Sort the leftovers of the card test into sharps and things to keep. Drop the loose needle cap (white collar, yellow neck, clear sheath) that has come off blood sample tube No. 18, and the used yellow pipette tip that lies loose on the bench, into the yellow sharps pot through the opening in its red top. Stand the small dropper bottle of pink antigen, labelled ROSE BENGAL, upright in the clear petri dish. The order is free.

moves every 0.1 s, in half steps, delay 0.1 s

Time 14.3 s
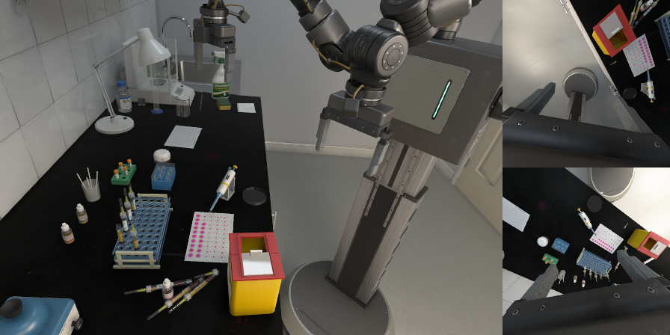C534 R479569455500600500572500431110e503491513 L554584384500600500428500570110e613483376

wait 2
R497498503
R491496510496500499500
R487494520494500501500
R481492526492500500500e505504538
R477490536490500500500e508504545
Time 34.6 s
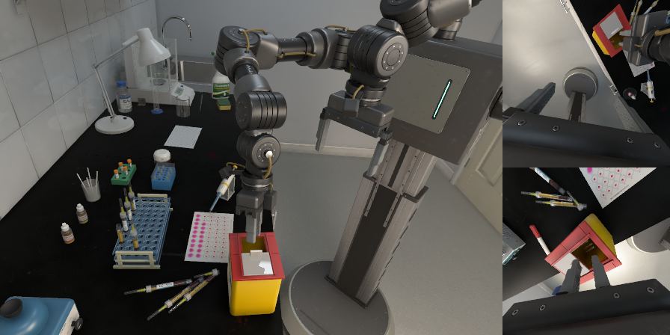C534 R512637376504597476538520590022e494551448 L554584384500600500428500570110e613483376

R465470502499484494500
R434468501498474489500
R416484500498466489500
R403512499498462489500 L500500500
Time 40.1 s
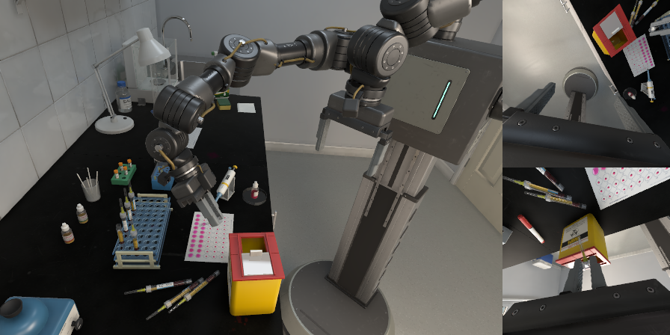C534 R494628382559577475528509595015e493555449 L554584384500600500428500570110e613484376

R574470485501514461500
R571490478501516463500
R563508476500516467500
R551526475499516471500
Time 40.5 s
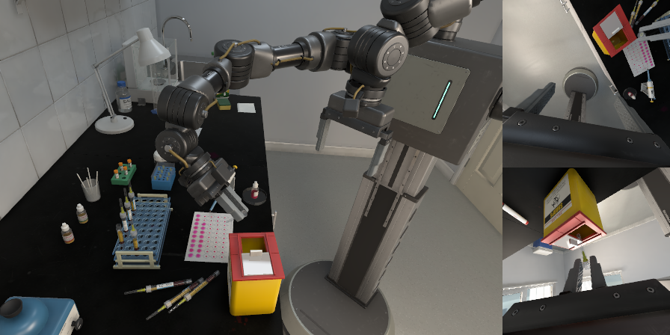C534 R508623378573561469539500592015e491564453 L554584384500600500428500570110e613484376

R538538478499516477500
R522540485499512485500
R513536491
R505520497499504498500
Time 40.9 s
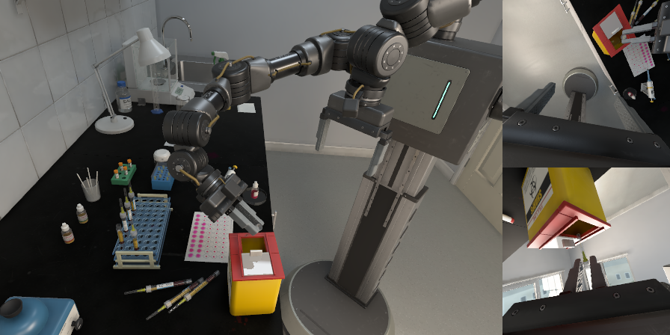C534 R515630374578550462547494588015e492575454 L554584384500600500428500570110e613484376

hold
hold
hold
hold
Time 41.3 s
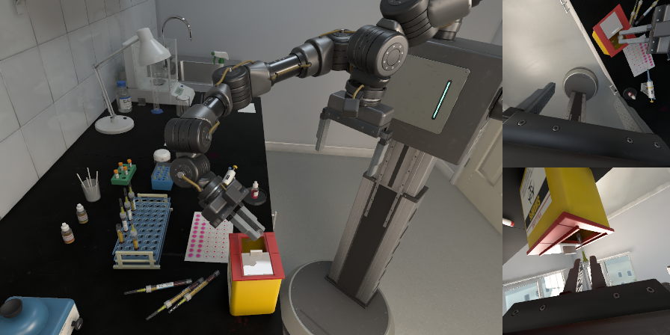C534 R515632374577550461548494588015e492576455 L554584384500600500428500570110e613484376

R500500500500500500515
hold
R500500500
hold
hold
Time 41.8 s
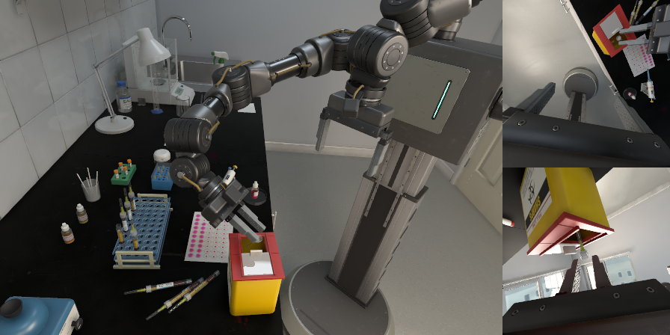C534 R515632374577549461548494588030e492576455 L554584384500600500428500570110e613484376

hold
hold
hold
hold
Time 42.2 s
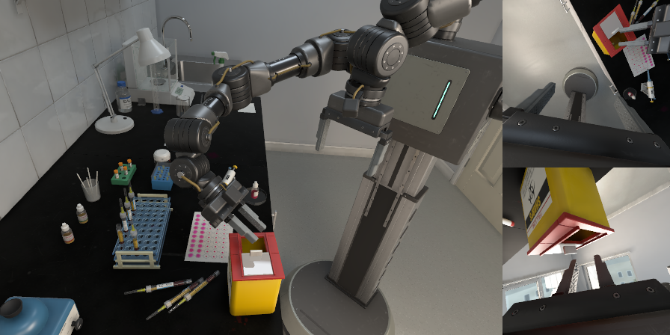C534 R515632374577549461548494588030e492576455 L554584384500600500428500570110e613484376

hold
hold
hold
hold
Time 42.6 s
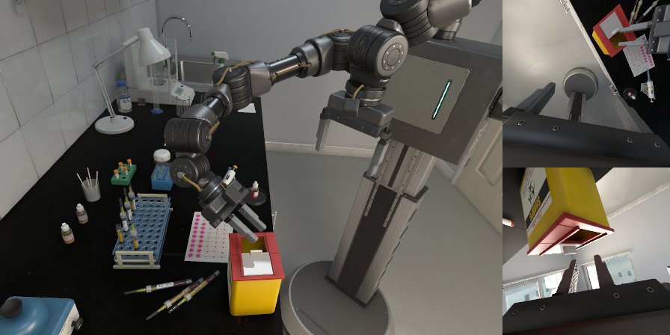C534 R515632374577549461548494588030e492576455 L554584384500600500428500570110e613484376

R493484504500500500520
R483466512
R469446525
R464440539
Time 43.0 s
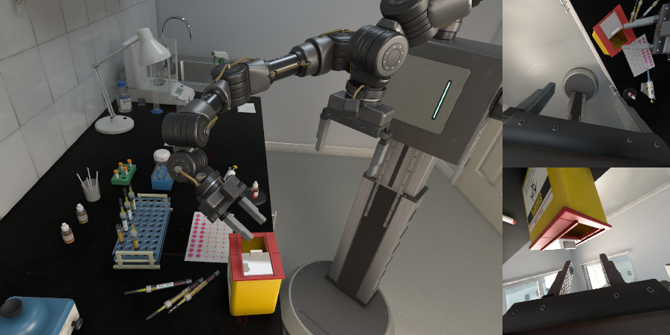C534 R512627376577550461548494587050e490573458 L554584384500600500428500570110e613484376

R464442545
R471454542
R479466534
R484474525
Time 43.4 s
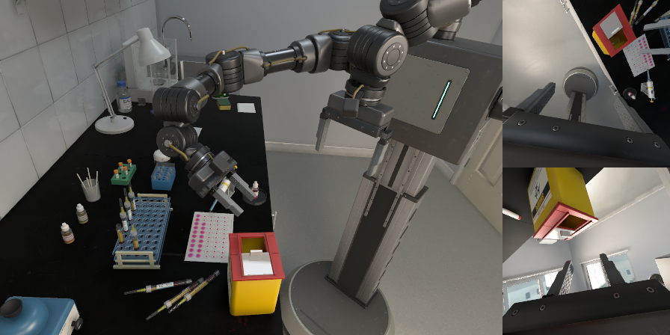C534 R506617384577550460548495587050e485567466 L554584384500600500428500570110e613484376

hold
hold
R502500500
hold
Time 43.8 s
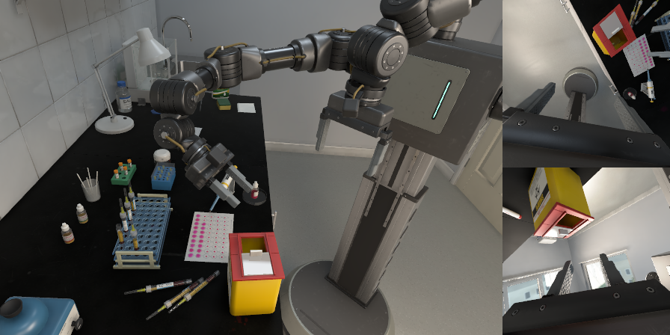C534 R505615386577550461548494588050e484566467 L554584384500600500428500570110e613484376

hold
hold
hold
hold
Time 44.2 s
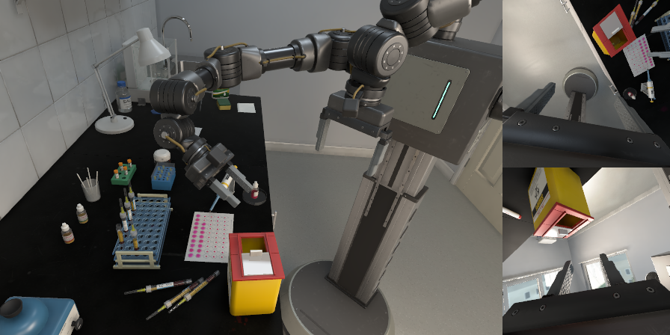C534 R505615386577549461548494588050e484566467 L554584384500600500428500570110e613484376

hold
hold
hold
hold
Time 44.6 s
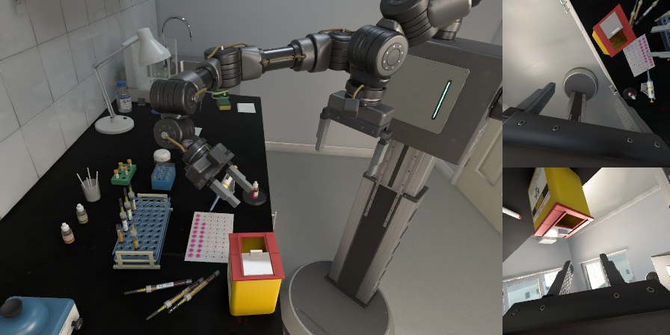C534 R505615386577549461548494588050e484566467 L554584384500600500428500570110e613484376

done
